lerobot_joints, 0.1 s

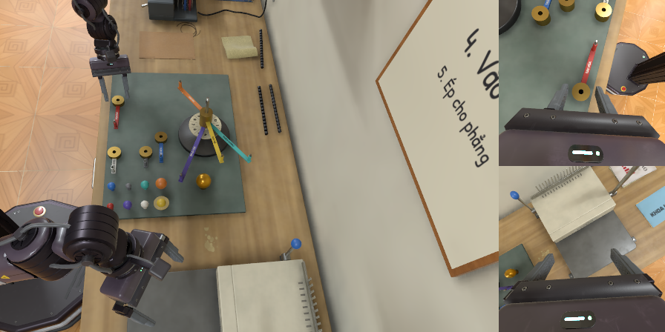R joints 20 6 -21 99 -1 -90 28, 597 -125 280, 47 -5 -88, -10 -99 1, 110. L joints 53 87 -130 90 3 23 -143, 235 442 42, 25 -43 -87, -86 -51 0, 52. Torso joints 902. Base. Camera 672 -252 984, 3 52 -85, 96 22 16
{"right_j1.pos": 20.0, "right_j2.pos": 6.4, "right_j3.pos": -21.3, "right_j4.pos": 99.5, "right_j5.pos": -1.3, "right_j6.pos": -90.3, "right_j7.pos": 28.4, "right_grip.pos": 100, "left_j1.pos": 53.5, "left_j2.pos": 86.7, "left_j3.pos": -129.6, "left_j4.pos": 89.8, "left_j5.pos": 3.4, "left_j6.pos": 22.9, "left_j7.pos": -143.4, "left_grip.pos": 47, "t1.pos": 902.1, "forward.pos": 0.0, "left.pos": 0.0, "turn_left.pos": 0.0}

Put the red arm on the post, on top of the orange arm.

{"right_j1.pos": 20.0, "right_j2.pos": 6.4, "right_j3.pos": -21.2, "right_j4.pos": 99.8, "right_j5.pos": -1.3, "right_j6.pos": -90.6, "right_j7.pos": 28.4, "right_grip.pos": 100, "left_j1.pos": 47.0, "left_j2.pos": 84.8, "left_j3.pos": -124.6, "left_j4.pos": 87.9, "left_j5.pos": 5.4, "left_j6.pos": 22.7, "left_j7.pos": -142.5, "left_grip.pos": 47, "t1.pos": 900.6, "forward.pos": 0.1, "left.pos": -0.1, "turn_left.pos": 0.0}
